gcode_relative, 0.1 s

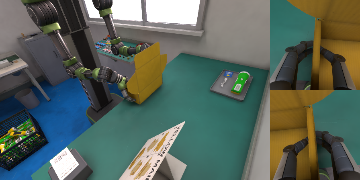R 626 -110 41, 64 -2 -77, -3 -100 0, 4, tips 0 -13 144, 12 8 146, -12 8 146. L 633 137 42, 65 -1 -76, -2 -100 0, 4, tips 0 10 144, 12 -11 147, -12 -10 146. Base. Camera 1078 -510 602, -57 53 -63, 74 66 -12

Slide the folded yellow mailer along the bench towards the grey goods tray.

T1 G91 G1 X0.0 Y0.0 Z0.0 A0.0 B0.0 C0.0 S0.0
T2 G91 G1 X0.0 Y0.0 Z0.0 A0.0 B0.0 C0.0 S0.0
M100 (base) 11.5 -0.5 0.0
